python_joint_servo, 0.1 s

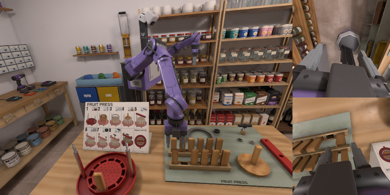R joints 128 11 -36 86 44 -57 31, 483 -523 158, 0 0 -100, -92 -39 0, 52. L joints 159 75 49 121 -15 -132 104, 375 320 382, 0 0 -100, 22 -97 0, 94. Torso joints 836. Base. Camera 642 -1009 625, -48 78 -40, 87 49 -7
right.servo_j([2.238, 0.193, -0.633, 1.494, 0.770, -0.999, 0.538])
right.gripper.move(0.052)
left.servo_j([2.770, 1.310, 0.848, 2.110, -0.268, -2.302, 1.822])
left.gripper.move(0.094)
torso.move(0.836)
base.move(0.000, 0.000, 0.000)

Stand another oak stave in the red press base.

right.servo_j([2.231, 0.201, -0.627, 1.492, 0.770, -0.988, 0.524])
left.servo_j([2.770, 1.310, 0.848, 2.109, -0.268, -2.301, 1.821])
